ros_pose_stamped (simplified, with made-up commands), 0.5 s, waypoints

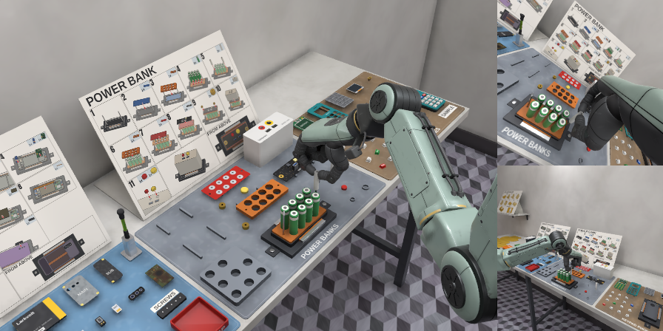R 541 -125 933, 5 3 -100, 98 17 6, 0, tips 23 42 128, 25 67 131, 8 54 76, -14 51 67. Base. Camera -53 497 1665, 62 -46 -64, -62 -79 -3
pose: {position: {x: 0.5409, y: -0.1253, z: 0.9327}, orientation: {x: 0.645, y: 0.764, z: 0.027, w: 0.011}}
gripper: {position: 0.0000}
thumb: {thumb_x: 0.0226, thumb_y: 0.0425, thumb_z: 0.1281}
index: {index_x: 0.0252, index_y: 0.0667, index_z: 0.1305}
middle: {middle_x: 0.0080, middle_y: 0.0542, middle_z: 0.0762}
ring: {ring_x: -0.0135, ring_y: 0.0515, ring_z: 0.0672}
base: {forward: 0.0000, left: 0.0000, turn_left: 0.000}

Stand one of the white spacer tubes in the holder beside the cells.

pose: {position: {x: 0.5408, y: -0.1255, z: 0.8864}, orientation: {x: 0.645, y: 0.764, z: 0.027, w: 0.012}}
gripper: {position: 0.0002}
thumb: {thumb_x: 0.0234, thumb_y: 0.0482, thumb_z: 0.1259}
index: {index_x: 0.0261, index_y: 0.0609, index_z: 0.1275}
middle: {middle_x: 0.0080, middle_y: 0.0534, middle_z: 0.0767}
ring: {ring_x: -0.0135, ring_y: 0.0515, ring_z: 0.0671}
